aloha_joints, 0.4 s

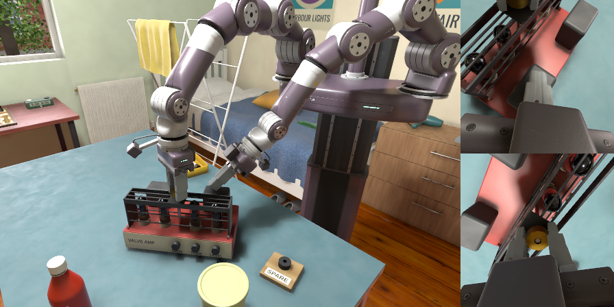R joints 15 58 17 60 0 44 -167, 557 -320 176, 1 0 -100, 47 88 0, 29. L joints -51 49 56 41 16 -13 -12, 451 -273 150, 51 -52 -69, -72 -70 1, 0. Torso joints 974. Base. Camera 1017 51 573, -80 -39 -45, -45 90 1
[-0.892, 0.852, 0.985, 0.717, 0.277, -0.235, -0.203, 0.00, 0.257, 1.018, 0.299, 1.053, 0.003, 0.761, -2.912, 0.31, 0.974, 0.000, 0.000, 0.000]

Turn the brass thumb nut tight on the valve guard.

[-0.891, 0.883, 0.972, 0.707, 0.284, -0.223, -0.210, 0.00, 0.256, 1.020, 0.299, 1.048, -0.004, 0.765, -2.291, 0.25, 0.973, 0.000, 0.000, 0.000]
